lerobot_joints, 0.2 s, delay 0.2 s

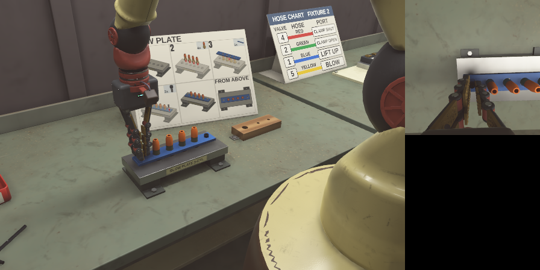R joints 12 21 38 89 -1 32 8, 574 -113 952, 0 -1 -100, -33 -94 1, 10. Torso joints 339. Base. Camera 34 384 1392, 51 -71 -49, -81 -58 0
{"j1.pos": 11.6, "j2.pos": 21.2, "j3.pos": 37.8, "j4.pos": 88.6, "j5.pos": -0.6, "j6.pos": 32.1, "j7.pos": 8.3, "grip.pos": 7, "t1.pos": 338.5, "forward.pos": 0.0, "left.pos": 0.0, "turn_left.pos": 0.0}

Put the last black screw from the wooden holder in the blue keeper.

{"j1.pos": 11.6, "j2.pos": 21.3, "j3.pos": 38.0, "j4.pos": 88.5, "j5.pos": -0.1, "j6.pos": 31.7, "j7.pos": 60.9, "grip.pos": 0, "t1.pos": 338.3, "forward.pos": 0.1, "left.pos": 0.0, "turn_left.pos": 0.0}
